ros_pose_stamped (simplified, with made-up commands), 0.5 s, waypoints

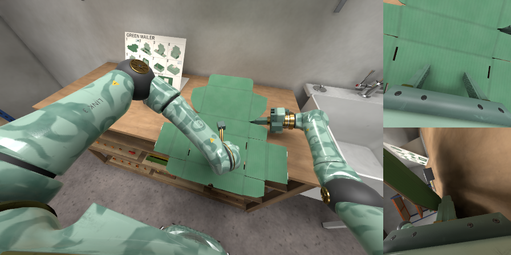R 638 -127 861, 8 93 -37, -3 -36 -93, 0. L 487 -9 832, 68 0 -73, 1 -100 0, 80. Base. Head 17 50. Camera 170 22 1296, 62 19 -77, 29 -96 0
right_pose: {position: {x: 0.6383, y: -0.1269, z: 0.8611}, orientation: {x: -0.826, y: 0.032, z: -0.024, w: 0.563}}
right_gripper: {position: 0.0000}
left_pose: {position: {x: 0.4867, y: -0.0093, z: 0.8322}, orientation: {x: -0.930, y: -0.005, z: -0.368, w: 0.001}}
left_gripper: {position: 0.0797}
base: {forward: 0.0000, left: 0.0000, turn_left: 0.000}
head: {pan: 0.295, tilt: 0.872}

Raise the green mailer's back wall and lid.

right_pose: {position: {x: 0.6380, y: -0.1257, z: 0.8938}, orientation: {x: -0.780, y: 0.029, z: -0.026, w: 0.625}}
left_pose: {position: {x: 0.4878, y: -0.0087, z: 0.8072}, orientation: {x: -0.923, y: -0.004, z: -0.385, w: 0.004}}
left_gripper: {position: 0.0801}
base: {forward: -0.0001, left: -0.0002, turn_left: 0.000}
